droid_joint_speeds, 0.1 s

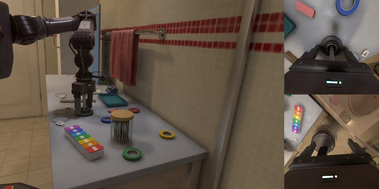R joints -19 145 38 116 -67 47 154, 418 -217 244, 0 0 -100, 0 -100 0, 110. L joints 119 59 -129 130 -70 3 157, 360 237 26, 0 0 -100, 1 -100 0, 82. Torso joints 592. Base. Camera 791 -436 316, -24 93 -26, 96 27 8

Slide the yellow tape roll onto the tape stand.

[0.00, 0.00, 0.00, 0.00, 0.00, 0.00, 0.00, 0.00, -0.02, -0.04, 0.02, -0.03, 0.01, 0.01, 0.01, 0.26, 0.000, 0.000, 0.000, 0.00]
